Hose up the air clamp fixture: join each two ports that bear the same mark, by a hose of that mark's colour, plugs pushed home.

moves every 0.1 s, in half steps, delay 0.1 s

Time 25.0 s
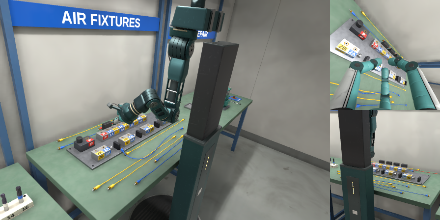C524 R457621476454556569556458572019t500482653i515509653m485509652e520619497

R500544500e500542500
R500542500e500542498
R500542500e500544498
R500540500e497544496
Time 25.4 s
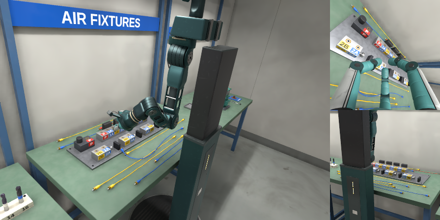C524 R457630476454556569556458572019t500482653i515509653m485509652e520628497

R500534500e497544494
R500522500e495534493
hold
hold
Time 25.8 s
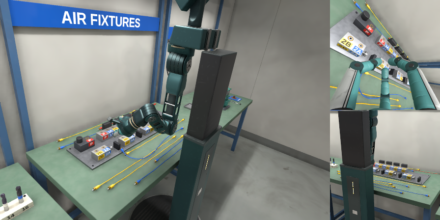C524 R457637477454556569556458572019t500482653i515509653m485509652e520637496

hold
hold
hold
R506508501
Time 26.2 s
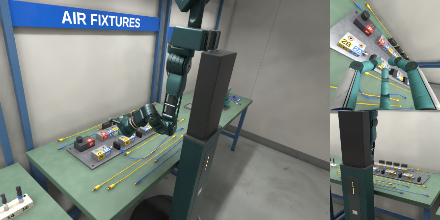C524 R457637476454556569556459572019t500482653i515509653m485509652e520637496

R516520502
R529552502
R537582503500502500500
R535600507
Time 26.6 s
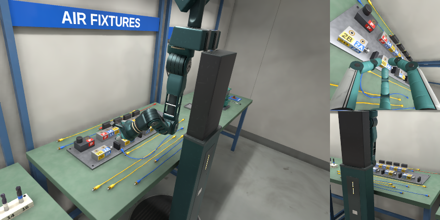C524 R461644477454556569556458572019t500482653i515509653m485509652e522637500

R528602510
R516592512
R506574511
R499552510
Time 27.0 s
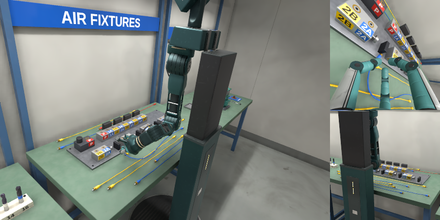C524 R466664479454556569557458571019t500482653i515509653m485509652e527637511

R497534508
R497518505
hold
hold
